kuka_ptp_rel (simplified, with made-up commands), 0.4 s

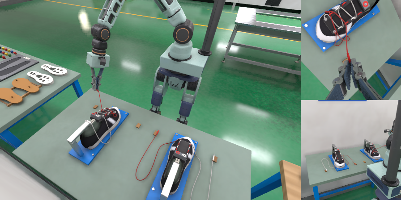R joints 80 38 45 113 -35 23 -86, 457 -330 170, 38 -7 -92, 87 -33 38, 4. Torso joints 431. Base. Camera 892 206 698, -64 -30 -71, -44 90 2

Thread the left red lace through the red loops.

PTP_REL {A1 10.52, A2 -8.26, A3 2.13, A4 -3.16, A5 11.58, A6 13.77, A7 3.87}
GRIP(0.0)
